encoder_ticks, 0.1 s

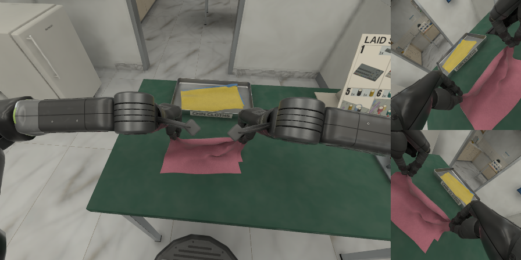R joints 81 46 -83 131 48 -80 68, 411 -100 91, 2 -1 -100, 95 31 2, 0, tips 16 42 125, 23 47 124, 6 50 127, -10 43 56, -22 42 51. L joints 80 44 -82 132 45 -86 76, 409 104 90, 3 0 -100, -98 19 -3, 0, tips 17 -39 125, 24 -51 126, 6 -45 124, -10 -43 56, -22 -42 51. Torso joints 282. Base. Head 6 49. Camera 94 8 516, 62 6 -78, 10 -100 0
2975,2569,1101,3541,2589,1140,2827,0,16,42,125,23,47,124,6,50,127,-10,43,56,-22,42,51,2958,2553,1111,3552,2558,1074,2908,0,17,-39,125,24,-51,126,6,-45,124,-10,-43,56,-22,-42,51,282,0,0,2048,2112,2602

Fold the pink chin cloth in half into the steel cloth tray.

2960,2566,1094,3517,2568,1162,2815,0,20,79,105,17,31,116,3,30,114,-11,44,55,-21,41,51,2946,2549,1103,3528,2538,1092,2897,0,20,-78,105,18,-31,116,4,-32,115,-10,-43,56,-22,-42,51,282,0,0,2048,2114,2601
